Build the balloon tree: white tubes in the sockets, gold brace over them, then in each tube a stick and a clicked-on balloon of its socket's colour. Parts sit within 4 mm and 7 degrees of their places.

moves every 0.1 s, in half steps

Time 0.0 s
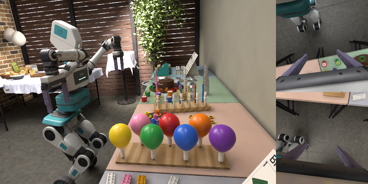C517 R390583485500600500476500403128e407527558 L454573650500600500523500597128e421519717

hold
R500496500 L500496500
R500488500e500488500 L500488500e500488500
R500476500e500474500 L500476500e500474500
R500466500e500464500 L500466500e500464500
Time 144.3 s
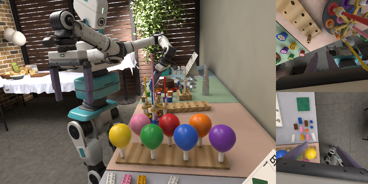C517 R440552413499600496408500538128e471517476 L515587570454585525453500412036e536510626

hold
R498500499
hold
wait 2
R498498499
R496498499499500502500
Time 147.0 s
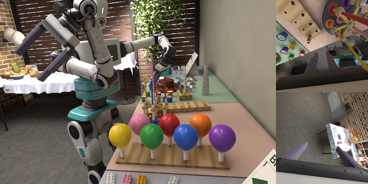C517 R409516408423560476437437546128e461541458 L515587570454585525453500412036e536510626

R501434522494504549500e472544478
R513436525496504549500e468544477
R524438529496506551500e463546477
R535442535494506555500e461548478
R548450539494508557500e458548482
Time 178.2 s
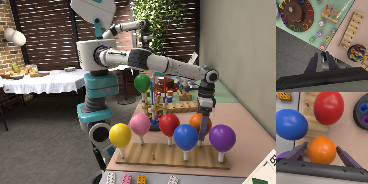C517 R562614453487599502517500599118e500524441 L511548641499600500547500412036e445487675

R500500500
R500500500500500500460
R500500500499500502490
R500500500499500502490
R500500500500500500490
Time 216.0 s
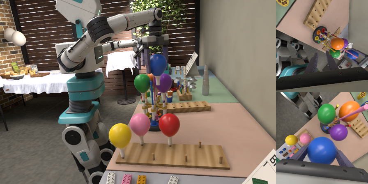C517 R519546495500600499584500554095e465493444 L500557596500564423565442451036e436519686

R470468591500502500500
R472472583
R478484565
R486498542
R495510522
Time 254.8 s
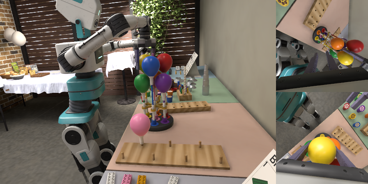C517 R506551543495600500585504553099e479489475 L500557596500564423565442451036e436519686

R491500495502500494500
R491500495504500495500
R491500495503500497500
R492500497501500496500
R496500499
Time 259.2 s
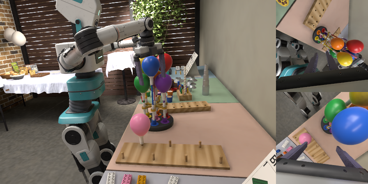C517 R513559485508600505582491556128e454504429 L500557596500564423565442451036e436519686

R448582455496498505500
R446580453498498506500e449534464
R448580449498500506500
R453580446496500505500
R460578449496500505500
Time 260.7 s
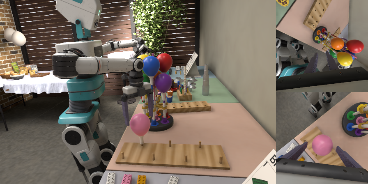C517 R494599464500600500582500558128e436520417 L500557596500564423565442451036e436519686

hold
R500512500
R500526500
R500540500
R501546503e509500503
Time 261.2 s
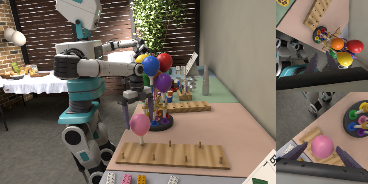C517 R494606465499600500582500558128e437522418 L500557596500564423565442451036e436519686

R501548503e513502504
R502546501
R499544502
R502536501500500500460
R502522501500500500460
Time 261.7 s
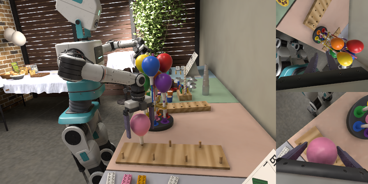C517 R494617465499600500582501558128e441523419 L500557596500564423565442451036e436519686

R500510500501500498460
hold
R498500499500500500460
R499500502500500500490
R500500500500500500490
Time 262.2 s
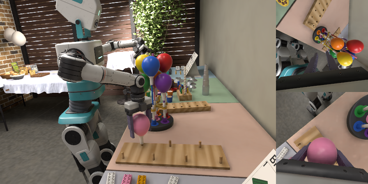C517 R494618465500600500582500557088e440524419 L500557596500564423565442451036e436519686

R500500500500500500490
R500500500500500500490
R500500500500500500490
R500500500500500500490
R500500500500500500490
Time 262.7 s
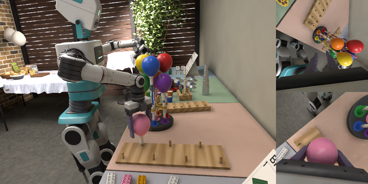C517 R494617465500600500582500557092e440524419 L500557596500564423565442451036e436519686

R500500500500500500490
R500500500500500500490
R500500500500500500490
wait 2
R500492500
R500480500
R500468500
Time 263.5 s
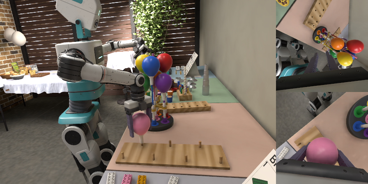C517 R494616465500600500582500557095e440523419 L500557596500564423565442451036e436519686

R502456501
R509440505
R515424511
R522412516499502502500
R525404519e523466512
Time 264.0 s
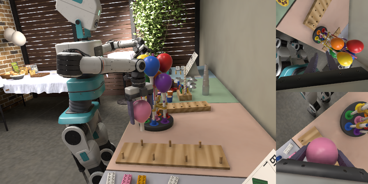C517 R497598467500600500582500557095e440519419 L500557596500564423565442451036e436519686

R527402522e527460515
R528402524
R527402526
R525402525500502500500
R525402527
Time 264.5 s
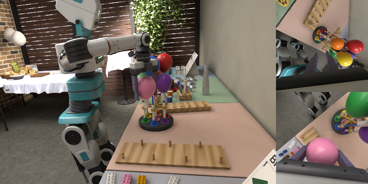C517 R504573473500600500582500557095e448509424 L500557596500564423565442451036e436519686

R526404530
R527404532e532450536
R526404536500502500500
R523406537
R523408539
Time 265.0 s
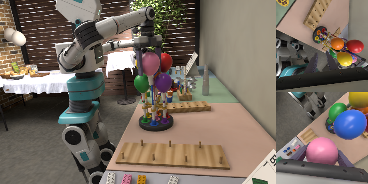C517 R511544482500600500583500555095e457497434 L500557596500564423565442451036e436519686

R524408542e523442556
R523410546e512426565
R521410551501502498500e506424571
R522412556e506430578
R520420561e505436586
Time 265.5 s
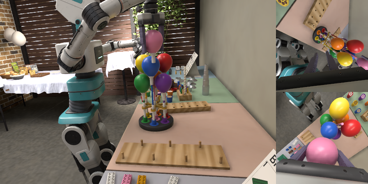C517 R517519496500600501584500554095e461478453 L500557596500564423565442451036e436519686

R517426569e507446593
R512434578500502500500e513464593
R507448587e516478592
R499476592
R493502590
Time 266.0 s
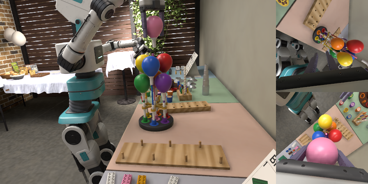C517 R520504515500600500584500554095e465469478 L500557596500564423565442451036e436519686

R490522568
R490530543503502499500
R494528519
R498522506
R500516500
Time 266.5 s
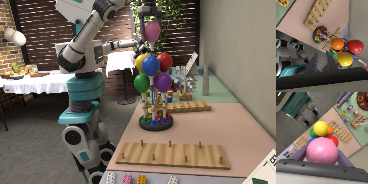C517 R518510528500600501585499553095e466470480 L500557596500564423565442451036e436519686

R500510500
hold
hold
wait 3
R500502500
R502506501498500499500
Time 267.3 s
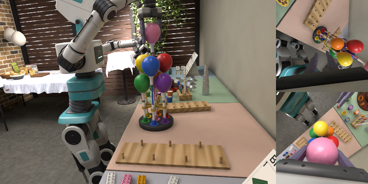C517 R518512528500600501585499553095e466470479 L500557596500564423565442451036e436519686

R503514499
R500520500
R496520507
R494514513
R494506511
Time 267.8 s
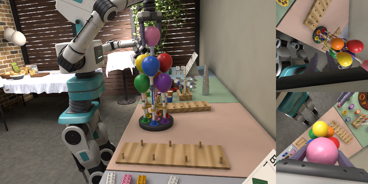C517 R517516530501600500585499553095e466471478 L500557596500564423565442451036e436519686

hold
R500500500
hold
hold
hold
R501508498
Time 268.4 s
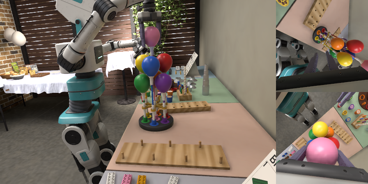C517 R517517530501600500585499553095e466471478 L500557596500564423565442451036e436519686

R501516498
R503520499499500502500
R503522499
R503528497497500503500
R505536497
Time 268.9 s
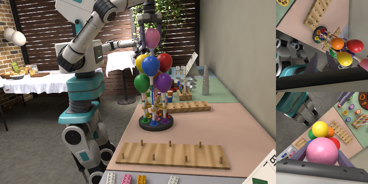C517 R517519530500600501585499553095e467472477 L500557596500564423565441451036e436519686

R506542496496500505500
R506548496
hold
R506548496496498507500
hold
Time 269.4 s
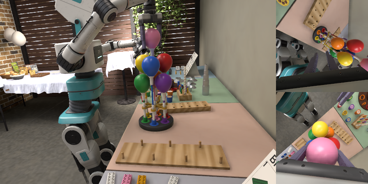C517 R517519530500600501585499553095e468472477 L500557596500564423565441451036e436519686

hold
R503536497494500504500
R501524498497500503500
R500512500497500501500
R498500499498500499500
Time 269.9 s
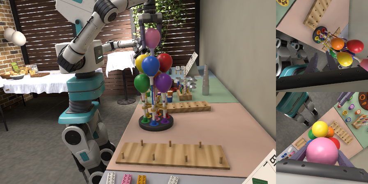C517 R517519530500600501585500553095e467472477 L500557596500564423565442451036e436519686

R498490499
R500484500
R499486502
R500492500
hold
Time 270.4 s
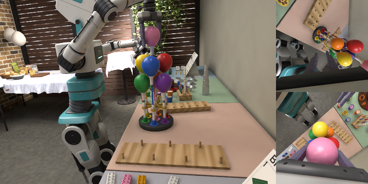C517 R517516530500600500585500553095e467471479 L500557596500564423565442451036e436519686

hold
hold
hold
R501504504497500501509
R503508511496500501500
R504510514496500501500
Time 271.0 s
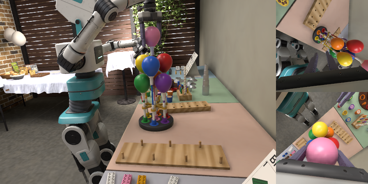C517 R517517531500600499585501553095e467471480 L500557596500564423565442451036e436519686

R502510513495500503500
R503508511496500501509
R503508511497500501509
R502504507497500501509
R501502503499500502509
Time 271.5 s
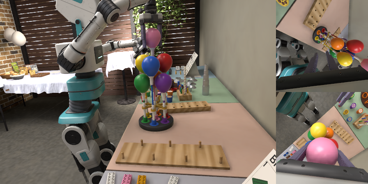C517 R518519534499600496585503553096e469472485 L500557596500564423565442451036e436519686

R500502500500500500509
R498502499500500500509
hold
R500500500500500500509
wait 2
R506500496501500503500
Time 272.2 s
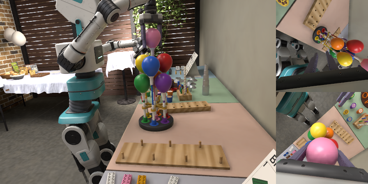C517 R518519534499600496585503553096e469472485 L500557596500564423565442451036e436519686

R511500493503500505500
R513502492503500505500
R511502491503500505509
hold
R503500497
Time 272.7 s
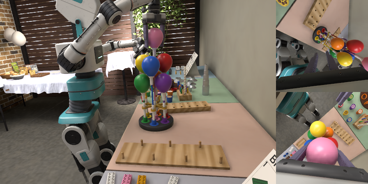C517 R521519532495600499585505553096e471474485 L500557596500564423565442451036e436519686

hold
hold
hold
R499500502
R501500504497500501500
R501500504
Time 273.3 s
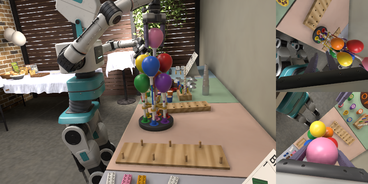C517 R521519533495600498585505553096e471474486 L500557596500564423565442451036e436519686

hold
hold
hold
hold
R495500496501500498500
R488500492501500496500
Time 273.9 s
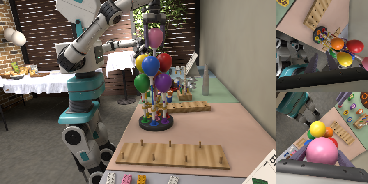C517 R521519533496600498585505553096e471474486 L500557596500564423565442451036e436519686

R486500491503500497500
R486500491503500497500
R486500491503500497500
R486500491503500497500
hold
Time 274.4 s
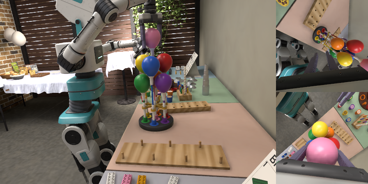C517 R517519530500600501585500553096e467472477 L500557596500564423565442451036e436519686

hold
hold
hold
R498500499500500500500
hold
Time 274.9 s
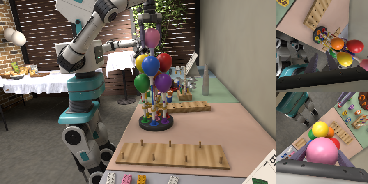C517 R517519530500600501585499553096e467472477 L500557596500564423565442451036e436519686

hold
hold
R500500500500500500510
R500500500500500500503
hold
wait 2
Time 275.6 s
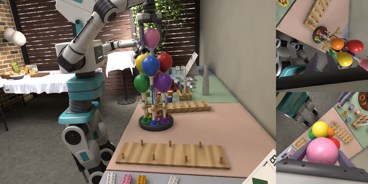C517 R517519530500600501585499553099e467472476 L500557596500564423565442451036e436519686

hold
hold
hold
R500500500500500500529
hold
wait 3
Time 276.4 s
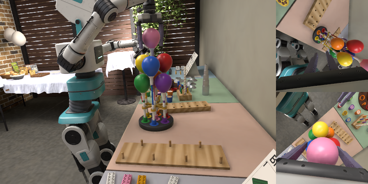C517 R517519530500600501585499553128e467472477 L500557596500564423565442451036e436519686

hold
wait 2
R491500516
R478498535
R464494558e490482530
R455488571e486480542
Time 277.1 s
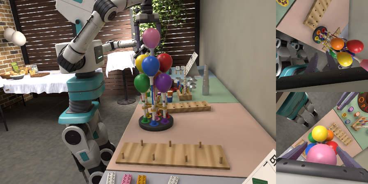C517 R512518537500600501585499553128e466470480 L500557596500564423565442451036e436519686

R455474571
R459462566
R462464563
R464472558
R473482544
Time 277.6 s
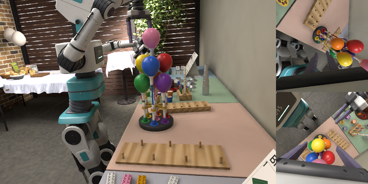C517 R501510555500600501585499553128e462466494 L500557596500564423565442451036e436519686

R483490526
R492496512
hold
hold
hold
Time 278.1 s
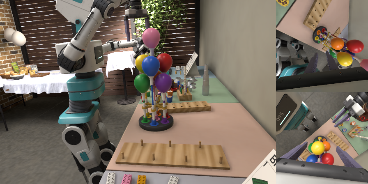C517 R499509558500600501585499553128e461465497 L500557596500564423565442451036e436519686

hold
hold
hold
hold
hold
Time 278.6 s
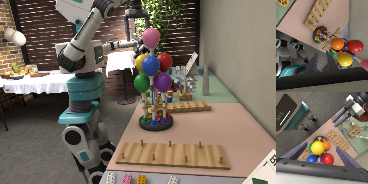C517 R499509558500600501585499553128e462465497 L500557596500564423565442451036e436519686

done
